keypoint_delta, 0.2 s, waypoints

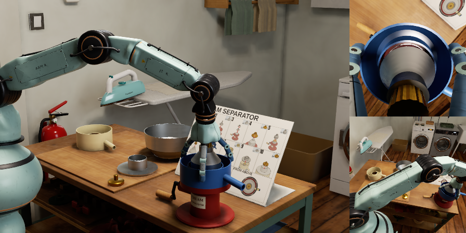R 97 546 1454, 4 99 16, 77 7 -63, 142, tips 0 -88 143, 75 42 144, -76 42 143. Base. Camera 721, 0 26 97, 100 0 0

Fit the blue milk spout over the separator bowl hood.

R500502500500500500500499500t500498498i502501498m498501498
